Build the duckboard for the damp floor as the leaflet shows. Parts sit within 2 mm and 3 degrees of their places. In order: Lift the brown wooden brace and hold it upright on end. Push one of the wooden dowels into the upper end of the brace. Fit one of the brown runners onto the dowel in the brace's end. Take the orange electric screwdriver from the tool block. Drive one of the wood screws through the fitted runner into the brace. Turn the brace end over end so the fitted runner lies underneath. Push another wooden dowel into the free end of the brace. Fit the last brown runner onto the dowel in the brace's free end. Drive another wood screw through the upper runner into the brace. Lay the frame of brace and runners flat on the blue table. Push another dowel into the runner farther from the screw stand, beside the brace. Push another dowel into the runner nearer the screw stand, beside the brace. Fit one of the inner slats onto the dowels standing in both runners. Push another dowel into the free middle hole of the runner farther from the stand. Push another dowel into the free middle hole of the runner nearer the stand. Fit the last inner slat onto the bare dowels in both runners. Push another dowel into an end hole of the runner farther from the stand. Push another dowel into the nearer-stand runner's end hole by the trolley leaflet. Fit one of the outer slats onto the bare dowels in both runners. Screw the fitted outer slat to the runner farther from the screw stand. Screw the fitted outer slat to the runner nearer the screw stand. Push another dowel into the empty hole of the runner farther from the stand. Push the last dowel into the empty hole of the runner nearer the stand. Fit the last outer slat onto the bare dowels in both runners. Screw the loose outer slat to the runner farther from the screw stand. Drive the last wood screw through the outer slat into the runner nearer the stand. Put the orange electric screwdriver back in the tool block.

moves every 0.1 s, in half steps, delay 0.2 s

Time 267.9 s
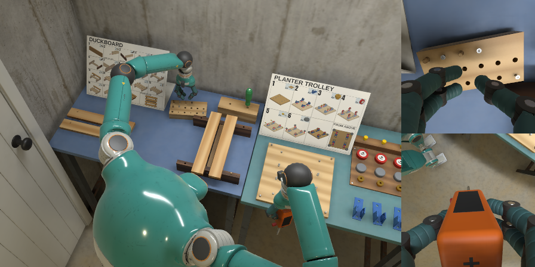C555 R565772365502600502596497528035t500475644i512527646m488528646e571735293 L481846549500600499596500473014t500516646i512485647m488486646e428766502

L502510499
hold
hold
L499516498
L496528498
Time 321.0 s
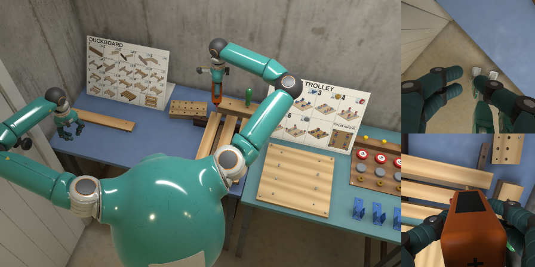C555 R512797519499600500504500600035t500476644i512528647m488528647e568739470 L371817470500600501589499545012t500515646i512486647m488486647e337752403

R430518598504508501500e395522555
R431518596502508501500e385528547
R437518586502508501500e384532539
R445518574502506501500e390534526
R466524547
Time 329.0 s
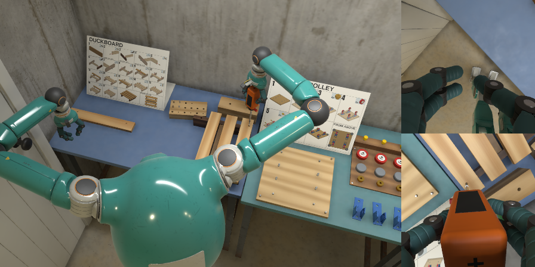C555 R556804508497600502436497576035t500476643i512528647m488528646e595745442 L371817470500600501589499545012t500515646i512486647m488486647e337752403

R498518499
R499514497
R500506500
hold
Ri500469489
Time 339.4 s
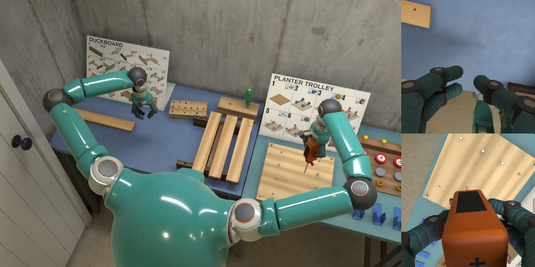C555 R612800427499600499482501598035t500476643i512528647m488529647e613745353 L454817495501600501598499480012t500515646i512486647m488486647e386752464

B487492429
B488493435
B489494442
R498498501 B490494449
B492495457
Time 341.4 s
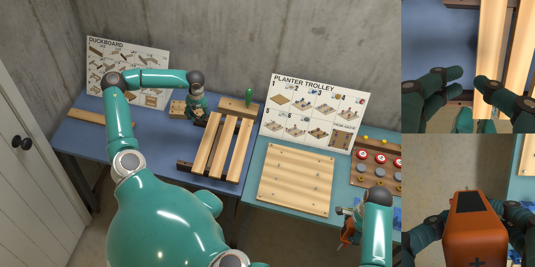C555 R624800362499600500520501598035t500476643i512528647m488529647e598745293 L493822500501600501600499492012t500515646i512486647m488486647e421754480

L454532576500432500500
L456532574500432500500
L457532576499432498500e505508503
L457532576499430498500
L457530576500430500500
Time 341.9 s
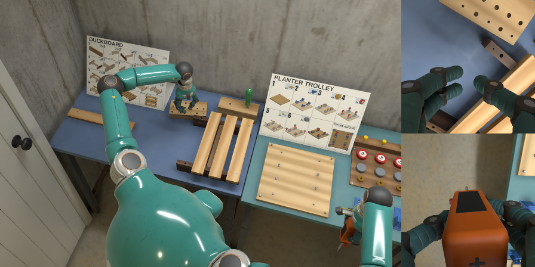C555 R624800362499600500520501598035t500476643i512528647m488529647e598745293 L482830518501600501588499548012t500515646i512486647m488486647e419758480

L456532574500432500500
L456532574502434499500
Rt500535482 L459538566500438500500
L466542555500448500500
L482544534500470500500
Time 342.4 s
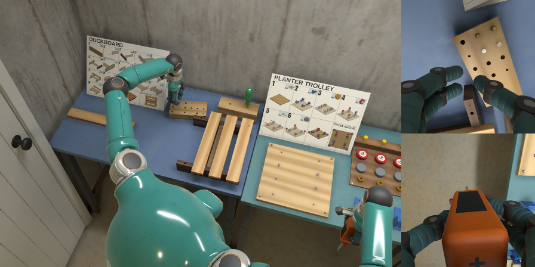C555 R624800362499600500520501598035t500476643i512528647m488529647e598745293 L470840540501600500537499593012t500515646i512486647m488486647e425764482

L493542514
L500526500
hold
hold
hold
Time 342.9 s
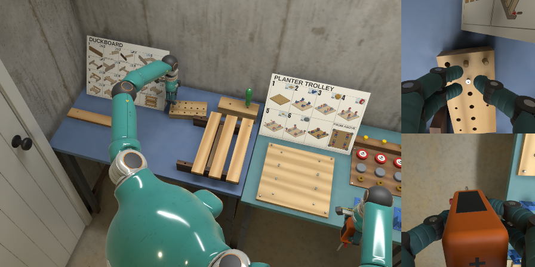C555 R624800362499600500520501598035t500476643i512528647m488529647e598745293 L467848545501600500524500597012t500515646i512486647m488486647e429769483

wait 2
L500502500
L500506500
L497508500
L497508500
hold
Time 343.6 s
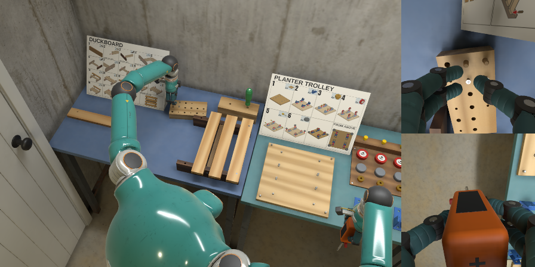C555 R624800362499600500520501598035t500476643i512528647m488529647e598745293 L467849545501600500525499597012t500515646i512486647m488486647e429770483

L500504500
hold
hold
L502518496500502500500
L502536493500504500500
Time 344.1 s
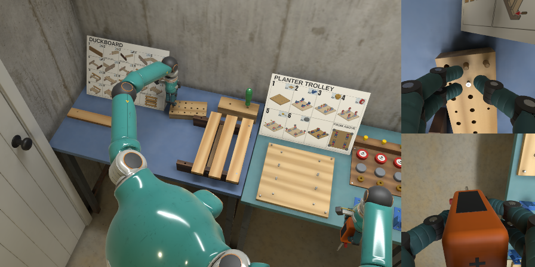C555 R624800362499600500520501598035t500476643i512528647m488529647e598745293 L467850545501600500525499597012t500515646i512486647m488486647e429770483

L502542493
L500532497
L500518500
hold
hold
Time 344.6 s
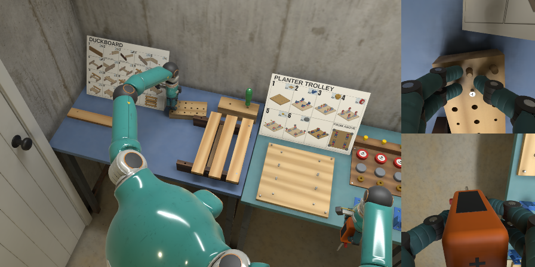C555 R624800362499600499520501598035t500476643i512528647m488529647e598745293 L467858543501600500526499597012t500515646i512486647m488486647e430774483

Lt500495500i500505500m500504500
Lt500494500m500505500
Lt500494500i500506500m500505500
Lt500494500i500506500m500505500
Lt500499500i500501500m500505500
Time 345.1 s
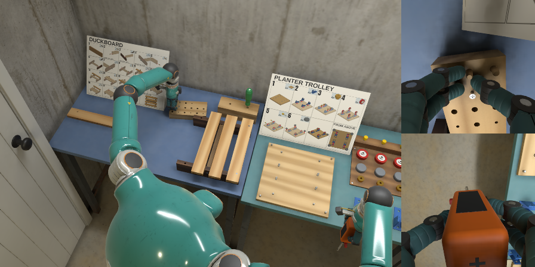C555 R624800362499600500520501598035t500476643i512528647m488529647e598745293 L468858543501600500526499596002t500510646i512490647m488491647e430774483

Lt500498498i500503498m500501499
L498502501t500495497i500505497m500502498
Lt500493497i500506498m500503498
Li500506498
hold
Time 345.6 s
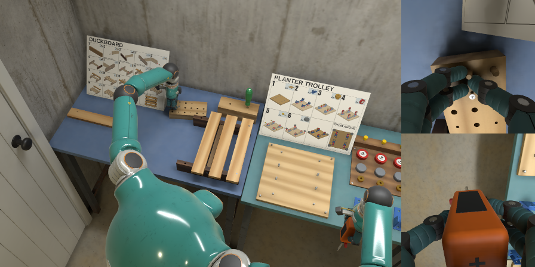C555 R624800362499600499520501598035t500476643i512528647m488529647e598745293 L467858543501600500526499596000t500508645i512491647m488495645e430774483

hold
Lt500497499m500499500
Lt500499499i500504498
Lm500498501
L499502498t500498499
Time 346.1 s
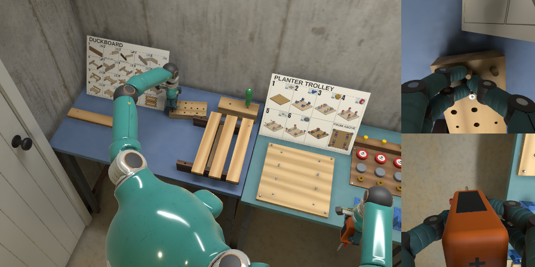C555 R624800362499600500520501598035t500476643i512528647m488529647e598745293 L467858543501600500526499596000t500508645i512491647m488495645e430774484

hold
hold
hold
Lt500499500i500502500
Lt500499500i500501500
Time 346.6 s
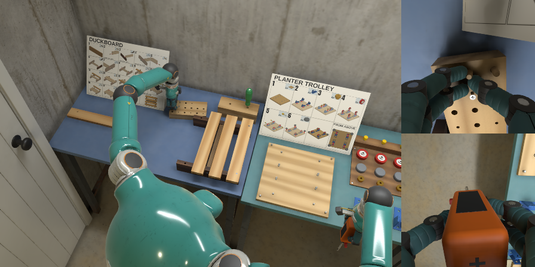C555 R624800362499600500520501598035t500476643i512528647m488529647e598745293 L467858543501600500526499596000t500508645i512491646m488494646e429774483

Lt500502500i500498500m500498500
Lt500503500i500497500m500497500
Lt500504500i500496500m500495500
Lt500506500i500495500m500494500
Lt500506500i500494500
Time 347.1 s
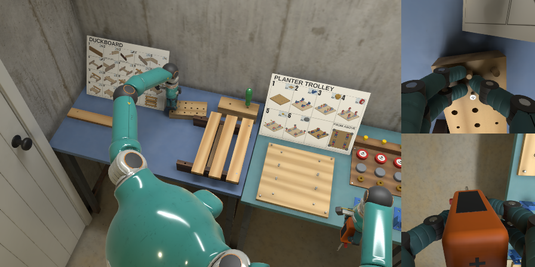C555 R624800362499600499520501598035t500476643i512528647m488529647e598745293 L467858543501600500526499596005t500511645i512489646m488490646e429774483

Lt500505500i500494500
Lt500504501m500498501
L498500501i500497501
Lt500497501i500503501m500504501
Lt500495500
Lt500494500i500505500m500505500
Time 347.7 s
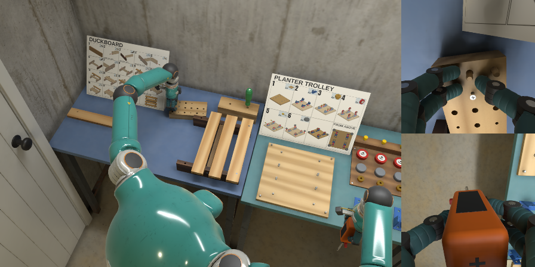C555 R624800362499600500520501598035t500476643i512528647m488529647e598745293 L467858543501600500526499596016t500517646i512482646m488486647e429774483

L498502501t500494500i500506500m500506500
Lt500495500i500506500m500506500
Lt500494500i500506500
Rt500535481i500469489 Li500506500
Lt500497498i500503498m500502498
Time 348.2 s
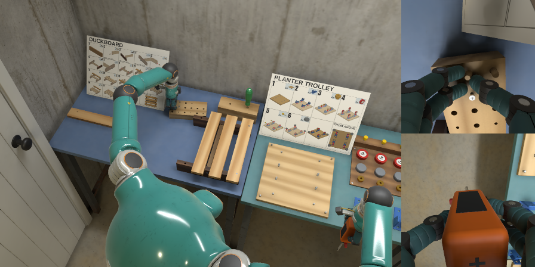C555 R624800362499600500520501598035t500476643i512528647m488529647e598745293 L467858544501600500526499596000t500509646i512489647m488494647e429774483

Lt500494496i500505497m500504498
Li500506497m500504498
Lt500494497m500504499
hold
hold
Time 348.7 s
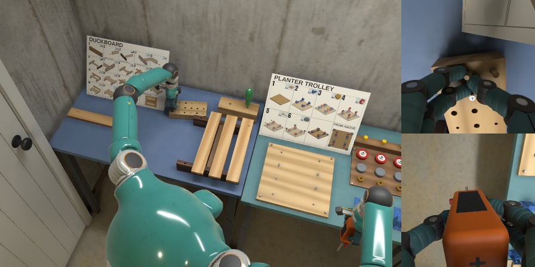C555 R624800362499600499520501598035t500477643i512529647m488529647e598745293 L467858544501600500526500596000t500507645i512490647m488498646e429774483

L500480500t500495498m500502499
L500456497t500496498i500505498m500501499
L501426492500504500500t500497499i500504499
L503418476501510502500
L509440440500526503500m500501500
